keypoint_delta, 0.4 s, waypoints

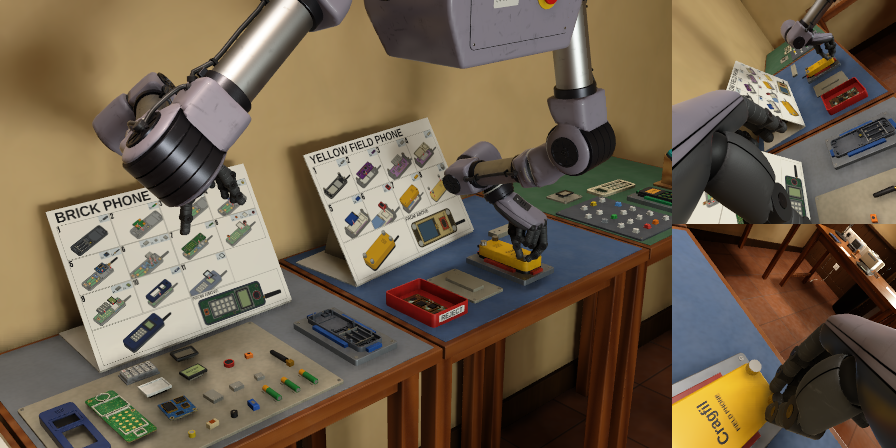R 385 709 1621, 0 100 0, 90 0 -43, 8, tips 15 33 125, 21 59 126, 5 54 125, -12 43 55, -28 40 51. L -223 479 1300, 14 98 11, -64 17 -75, 96, tips 15 12 123, 26 -105 124, 5 -106 125, -16 -106 122, -40 -102 103. Base. Camera 767, -1 36 93, 100 3 0

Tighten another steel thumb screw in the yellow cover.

R499499500492499473507499530t500495500i501506500m500508500r500499502l500500501 L500500500t500500500m500500500
